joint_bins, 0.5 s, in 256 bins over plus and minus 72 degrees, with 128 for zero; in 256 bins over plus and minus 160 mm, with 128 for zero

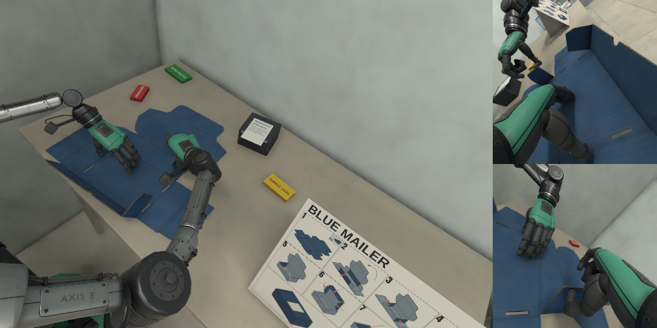R joints 47 35 -56 67 115 -41 -75, 569 -86 77, 18 39 -90, 37 82 43, 26, tips 17 19 106, 16 76 107, 6 44 74, -10 40 67, -21 39 60. L joints 31 22 -34 76 68 -72 -66, 476 82 15, 1 -4 -100, -9 99 -4, 96, tips 15 13 122, 21 -106 124, 4 -107 125, -13 -107 122, -28 -104 102. Torso joints 318. Base. Camera 136 -512 775, 59 25 -76, 52 -84 13

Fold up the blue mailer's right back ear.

133 114 116 114 122 135 131 76 127 127 128 128 128 128 128 128 128 128 128 128 128 128 128 128 128 128 128 128 128 128 237 128 128 128 128 128 128 128 128 128 128 128 128 128 128 128 129 128 128 128
